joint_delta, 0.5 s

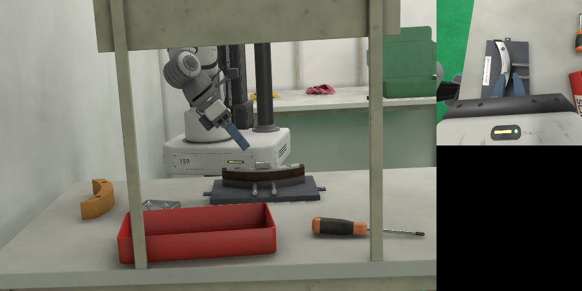R joints -12 20 124 49 51 43, 438 213 974, -15 57 -81, 94 34 6, 16. Torso joints 498. Camera 1737 568 1255, -93 -30 -21, -29 95 -6

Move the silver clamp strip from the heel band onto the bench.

R489506525569503515500
